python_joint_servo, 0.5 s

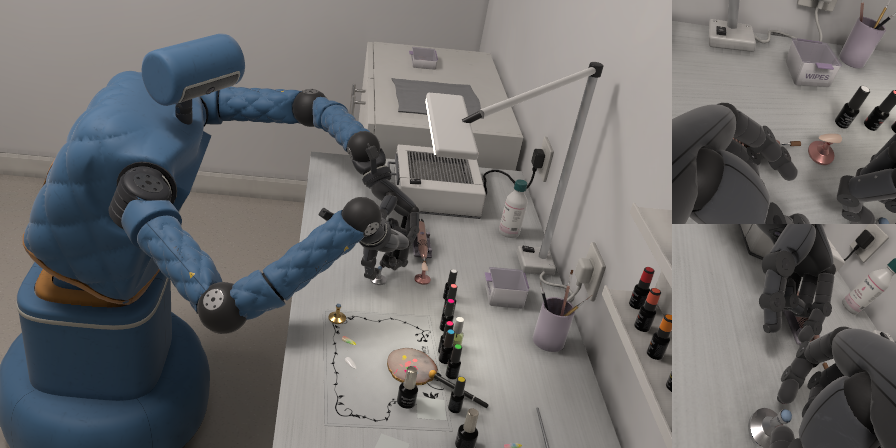R joints 96 52 -37 91 89 -87 -18, 694 -303 23, 3 4 -100, 64 77 5, 9, tips 17 29 108, 26 64 109, 6 44 75, -13 40 66. L joints 124 -3 -85 67 75 -52 99, 722 -213 42, -13 -74 -66, -97 -3 22, 16, tips 17 -24 123, 26 -69 125, 6 -44 75, -13 -40 67. Torso joints 21. Camera 562 -1590 941, 2 85 -53, 100 3 9
right.servo_j([1.672, 0.900, -0.650, 1.584, 1.546, -1.524, -0.311])
right.gripper.move(0.009)
right.move_thumb(0.017, 0.029, 0.108)
right.move_index(0.026, 0.064, 0.109)
right.move_middle(0.006, 0.044, 0.075)
right.move_ring(-0.013, 0.040, 0.066)
left.servo_j([2.159, -0.044, -1.484, 1.167, 1.305, -0.901, 1.726])
left.gripper.move(0.016)
left.move_thumb(0.017, -0.024, 0.123)
left.move_index(0.026, -0.069, 0.125)
left.move_middle(0.006, -0.044, 0.075)
left.move_ring(-0.013, -0.040, 0.067)
torso.move(0.021)

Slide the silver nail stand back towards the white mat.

right.servo_j([1.675, 0.898, -0.652, 1.581, 1.546, -1.527, -0.310])
right.gripper.move(0.001)
right.move_thumb(0.017, 0.034, 0.108)
right.move_index(0.025, 0.059, 0.109)
right.move_middle(0.006, 0.044, 0.074)
right.move_ring(-0.013, 0.040, 0.067)
left.move_middle(0.006, -0.044, 0.074)
